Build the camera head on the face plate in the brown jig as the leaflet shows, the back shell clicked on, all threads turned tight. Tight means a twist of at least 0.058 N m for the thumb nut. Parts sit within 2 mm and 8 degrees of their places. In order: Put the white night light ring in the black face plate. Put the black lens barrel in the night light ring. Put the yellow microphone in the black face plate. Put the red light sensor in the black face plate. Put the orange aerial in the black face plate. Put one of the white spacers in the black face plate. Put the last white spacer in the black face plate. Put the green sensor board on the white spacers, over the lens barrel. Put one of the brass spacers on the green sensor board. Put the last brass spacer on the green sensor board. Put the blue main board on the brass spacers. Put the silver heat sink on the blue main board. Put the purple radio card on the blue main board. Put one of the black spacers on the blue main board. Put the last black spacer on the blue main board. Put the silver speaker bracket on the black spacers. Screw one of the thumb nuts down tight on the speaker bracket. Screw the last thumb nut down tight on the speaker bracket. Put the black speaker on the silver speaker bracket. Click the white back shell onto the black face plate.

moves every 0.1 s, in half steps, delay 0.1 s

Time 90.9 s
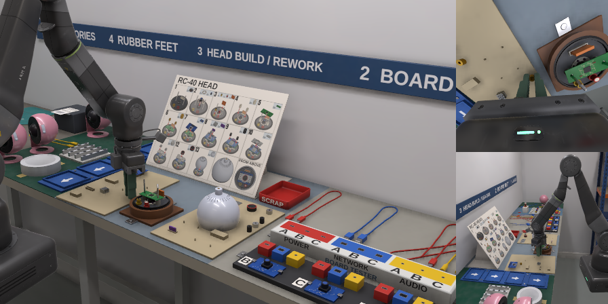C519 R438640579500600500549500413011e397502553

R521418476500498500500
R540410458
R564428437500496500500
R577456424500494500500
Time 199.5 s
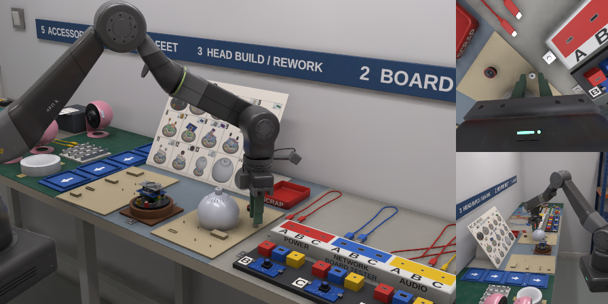C519 R519640542500600500521500402025e444527536

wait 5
R496496499
hold
hold
hold
R499504499500506500500
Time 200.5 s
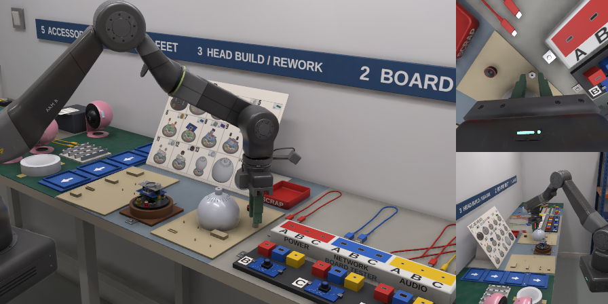C519 R519640542500600500521500402025e444527536

R497512500500512500500
R497516500500510500500
R496514499
R497508497
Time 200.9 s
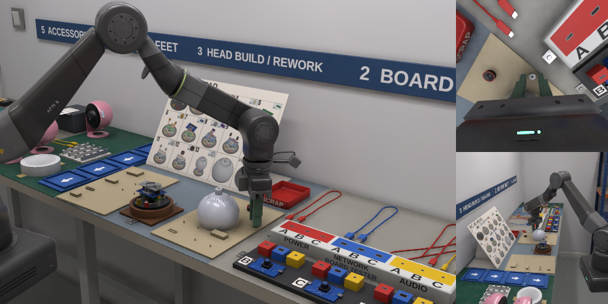C519 R519643542500600500514500401025e445528537

hold
hold
R497498500500500500485
hold
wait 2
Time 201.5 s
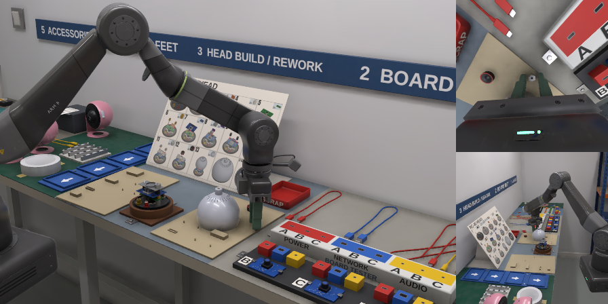C519 R519644541499600500514500401025e445529537

hold
hold
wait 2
R499492499
R497482500
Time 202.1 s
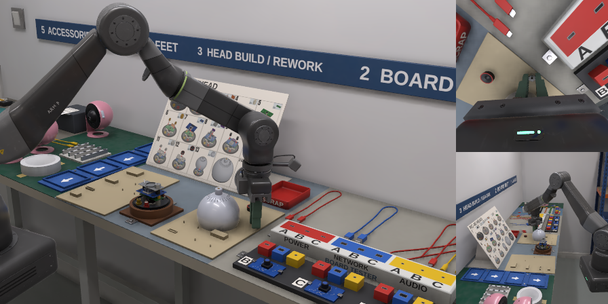C519 R519643541499600500514500401014e445529537

R494456500501498499500
R489430503500492500500
R473406507500472500500
R453398515500450500500
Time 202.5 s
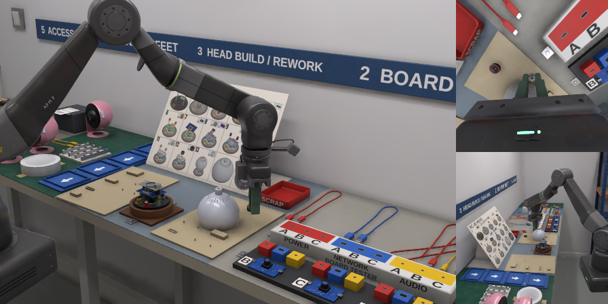C519 R516629542500600500524500403014e438521535

R432422522500430500500
R421456528500414500500
R416482529500406500500
R414496529500404500500
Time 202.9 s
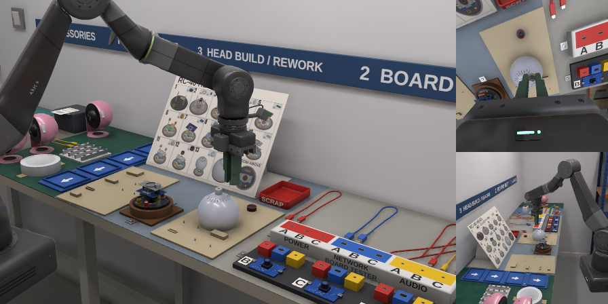C519 R500618548501600500577500436014e423509535

R412502531499404501500
R412502531499406501500
R414502529500406500500
R414502529500404500500
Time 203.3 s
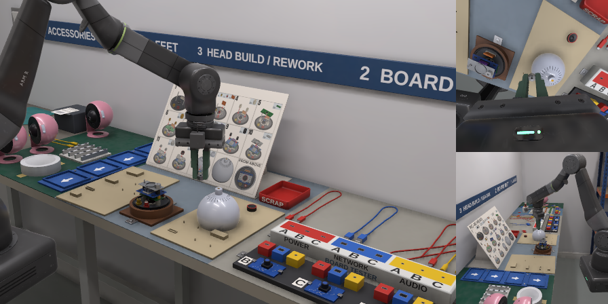C519 R481619555500600500600500504014e411502537

R414502529500404500500
R412502528500406500500
R415502528501406501500
R418506528501410501500
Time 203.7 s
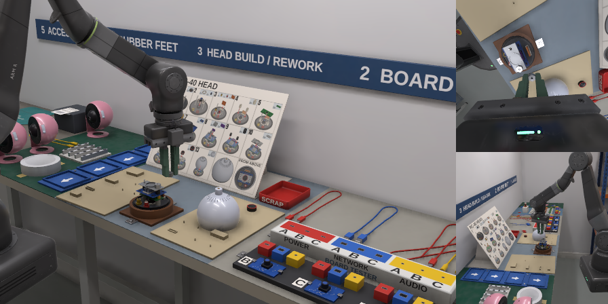C519 R462620562501600500572500570014e399498537

R431510524500422500500
R445512518500440500500
R467512510500464500500
R487508504500486500500
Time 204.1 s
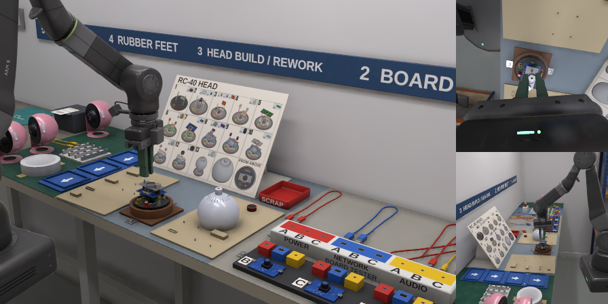C519 R450622566501600500533500594014e393496537

R496504501
R500502500500500500500
R499500499
R499498499
